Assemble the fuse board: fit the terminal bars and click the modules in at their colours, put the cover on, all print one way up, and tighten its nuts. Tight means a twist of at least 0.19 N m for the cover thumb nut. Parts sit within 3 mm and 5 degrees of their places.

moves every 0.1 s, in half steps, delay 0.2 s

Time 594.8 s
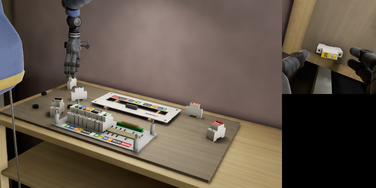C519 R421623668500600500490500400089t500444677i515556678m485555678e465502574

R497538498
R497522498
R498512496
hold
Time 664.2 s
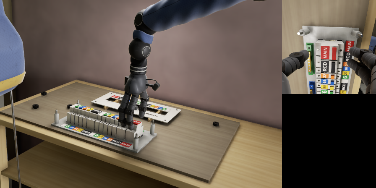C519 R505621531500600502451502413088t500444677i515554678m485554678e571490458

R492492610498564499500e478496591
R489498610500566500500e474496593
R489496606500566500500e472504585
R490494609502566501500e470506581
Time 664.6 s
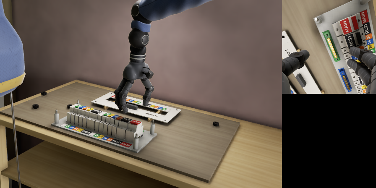C519 R504617554501600500418501443088t500444677i515554678m485554678e567487476

R491502607502566501500e468516577
R490504609501566498500e468518577
R491516600501560498500e466526573
R492530581503548499500e470530559
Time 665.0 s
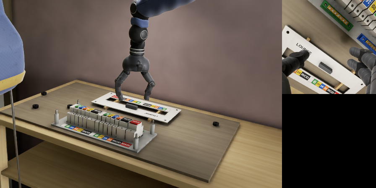C519 R502617578500600499400500491088t500444677i515554678m485554678e560488496

R496540557503534499500
R498534528503518499500
R498524506503506499500
R499510497
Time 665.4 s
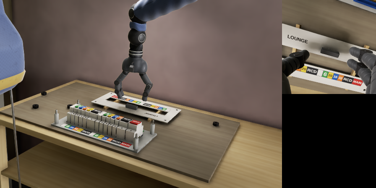C519 R501624595499600499403500524088t500444677i515554678m485554678e553493510

R498502496
hold
hold
R498506499t500504500i500496500m500496500
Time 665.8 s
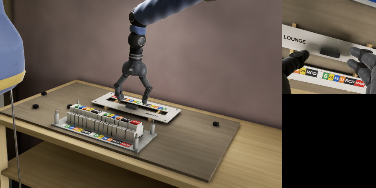C519 R501627595500600500403500525088t500444677i515554678m485554678e552496511

R498516499t500505500i500495500m500495500
R497524498t500505500i500495500m500495500
R497526498t500501500i500499500m500499500
R497524498t500506500i500495500m500495500
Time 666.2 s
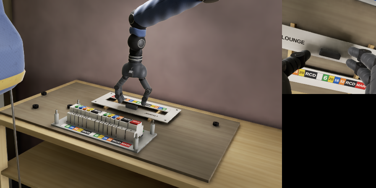C519 R501630595500600500403500525081t500448677i515551678m485551678e552497511

R498516499t500503500i500497500m500498500
R498506499t500508499i500493500m500493500
Rt500499500i500499500m500499500
Ri500501500m500501500
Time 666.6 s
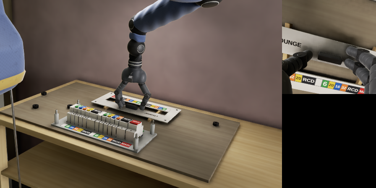C519 R501635595499600500403500525073t500452677i515547678m485547678e551501512

Rt500497500m500502500
Rt500514500m500489500
Rt500512502m500493503
Rt500516500m500485498
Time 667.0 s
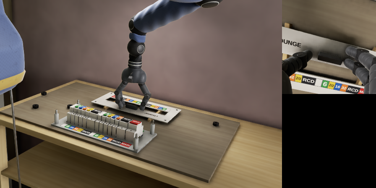C519 R501635595500600500403500525072t500452677i515547678m485546678e552501512

Rt500517499m500484497
Rt500519496m500484496
Rt500520496m500484497
Rt500521494
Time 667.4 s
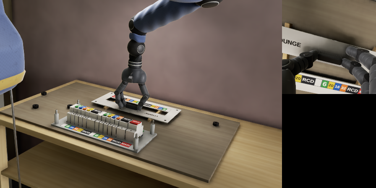C519 R501635595500600500403500525054t500466678i515547678m485539679e552501512

Rt500522493
Rt500522493
Rt500522492
hold
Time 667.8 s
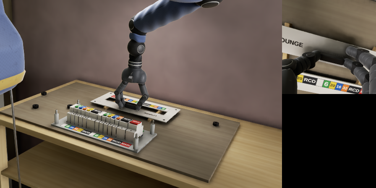C519 R501635595499600500403499525052t500471678i515547678m485543679e552501512

hold
R498496499
R498492499
R498484499
R496474499
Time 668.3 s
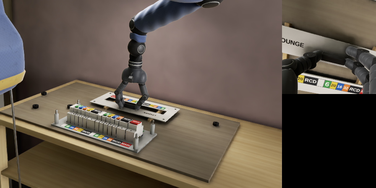C519 R501635595499600501403499525050t500474677i515547678m485546679e552501511

R494456498498496499500e502474501
R493438493498488499500e502462497
R490426486500474500500e509456487
R487426484501460498500
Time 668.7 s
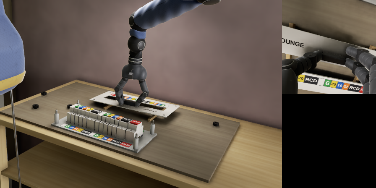C519 R501630595499600500403499524050t500475676i515547678m485547680e552497511

R486446478501452498500
R484460480500448500500
R486476478500448500500
R486484478500450500500
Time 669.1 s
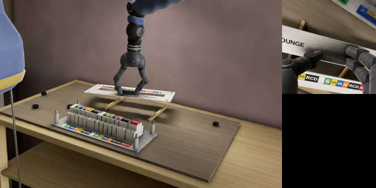C519 R499615591500600501400500496049t500475676i515547678m485547680e554488508

R484490477500450500500e504490491
R482496476502448501500e505490489
R484496477502448501500e504490491
R484494477500450500500
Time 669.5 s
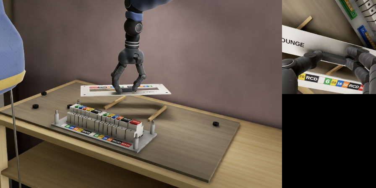C519 R496612587500600501409500458049t500475676i515547678m485547680e555484506

R484498477499450502500
R484496480501450503500
R486496478501450503500
R486496478502450501500e503492492
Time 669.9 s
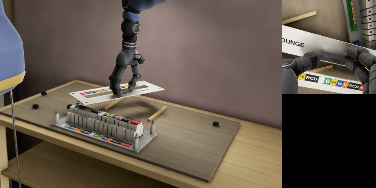C519 R493612582499600501433500426049t500475676i515547678m485547680e556482504

R484498477502448501500e502490494
R484496477501448503500e503494492
R485496476499450502500
R486496478501450503500
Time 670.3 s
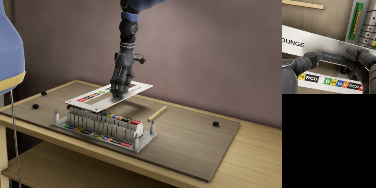C519 R490612577497600501467500406049t500475676i515547678m485547680e556480502

R484498480501450503500
R486496478500448500500
R484496477500448500500e500490500
R484496477499450502500e496488502
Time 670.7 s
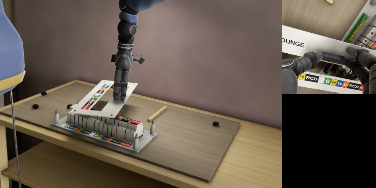C519 R488612573495600500506500400049t500475676i515547678m485547680e557479501

R484496477499450502500
R484498477499448502500
R486496481499448502500
R486496478499450502500
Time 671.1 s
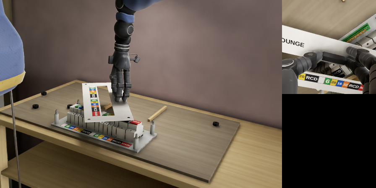C519 R485612568495600498540500408049t500475676i515547678m485547680e556476502

R484496477499450502500e498490503
R483496479499450502500e496488507
R484498480499450502500e496492507
R486500478497452501500e501512503
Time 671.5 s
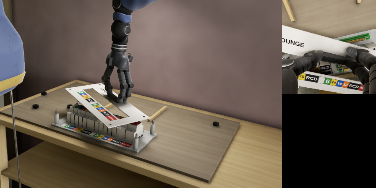C519 R482612563495600496576501435049t500475676i515547678m485547680e555474503

R487502484498460499500e507532497
R490510486500470500500e503532499
R494514491499482502500
R494516494499492502500
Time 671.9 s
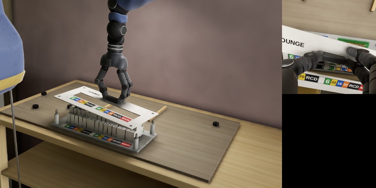C519 R479613559497600493594501466049t500475676i515547678m485547680e555476504

R495510497500498500500
hold
hold
R494502498498498496500
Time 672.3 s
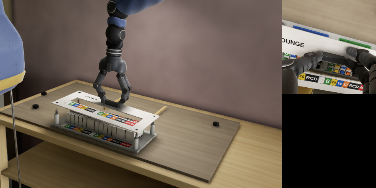C519 R479616558497600493597501474049t500475676i515547678m485547680e555479505

R491510499494496494500
R493512500
R496512499
R498512496498500499500
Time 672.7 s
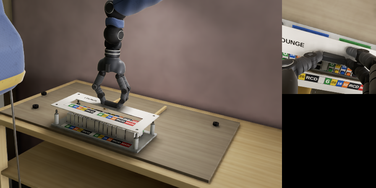C519 R478618558499600491597499476049t500475676i515547678m485547680e553479509

R498512496
R498516499
R498522499
R498520499
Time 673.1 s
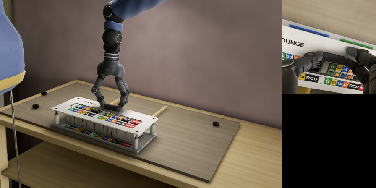C519 R478621558500599490597498476049t500475676i515547678m485547680e552481510

R497514501
R496506499
R497500498
hold
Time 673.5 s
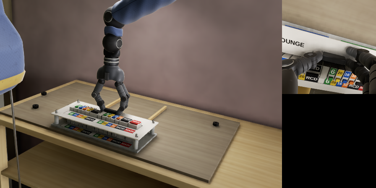C519 R478626558500599490597498476049t500476676i515547678m485547680e552485511

hold
R498498499t500513495m500481497
R498496499t500504499m500493500
R497492498t500499500i500501500m500501500
R497488498t500498500i500503500m500502500
Rt500497500i500504500m500503500
